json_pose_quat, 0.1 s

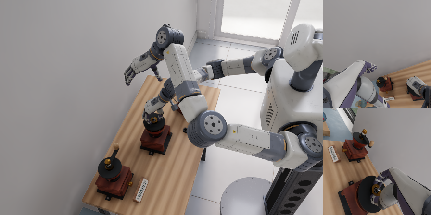R 605 -128 188, 1 -1 -100, 96 26 1, 28, tips 15 25 124, 24 67 125, 6 70 125, -10 43 56, -22 42 51. L 609 -48 545, 0 0 -100, -100 0 0, 96, tips 15 12 123, 21 -106 124, 4 -106 125, -13 -107 122, -28 -104 102. Base. Camera 444 772 1333, 9 -65 -76, -100 -7 -6
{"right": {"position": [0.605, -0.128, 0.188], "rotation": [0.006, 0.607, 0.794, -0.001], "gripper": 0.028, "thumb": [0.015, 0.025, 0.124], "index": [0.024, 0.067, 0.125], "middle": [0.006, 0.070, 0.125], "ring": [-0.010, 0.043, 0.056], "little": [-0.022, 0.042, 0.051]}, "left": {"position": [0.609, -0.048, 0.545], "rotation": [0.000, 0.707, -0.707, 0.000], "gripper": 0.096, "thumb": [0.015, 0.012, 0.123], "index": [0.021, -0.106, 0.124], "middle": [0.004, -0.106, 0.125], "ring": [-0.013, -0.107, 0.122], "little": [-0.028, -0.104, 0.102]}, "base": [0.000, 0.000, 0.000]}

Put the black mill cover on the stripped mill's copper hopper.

{"right": {"position": [0.604, -0.128, 0.182], "gripper": 0.013, "thumb": [0.017, 0.041, 0.120], "index": [0.023, 0.059, 0.123], "middle": [0.006, 0.062, 0.123], "ring": [-0.011, 0.043, 0.055], "little": [-0.021, 0.041, 0.051]}, "left": {"position": [0.608, -0.048, 0.545]}}
